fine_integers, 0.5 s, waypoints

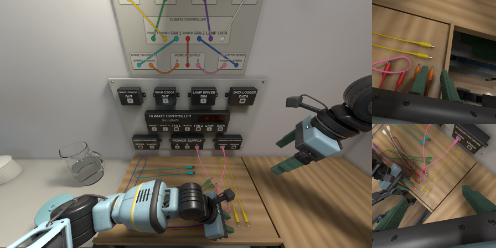R 428 -271 306, 22 29 -93, 80 -60 1, 110. L 346 -145 57, 1 -64 -77, -100 -1 0, 27. Base. Head 0 34. Camera 179 0 580, 83 0 -55, 0 -100 0
42814,-27064,30588,-26216,-13199,-5043,11000,34569,-14543,5724,18291,-18191,6595,2673,0,0,0,15,5874

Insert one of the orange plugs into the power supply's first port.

42816,-27056,30586,-26214,-13198,-5045,11000,34800,-14772,1028,17828,-17830,7051,2373,-6,-1,-1,23,5862
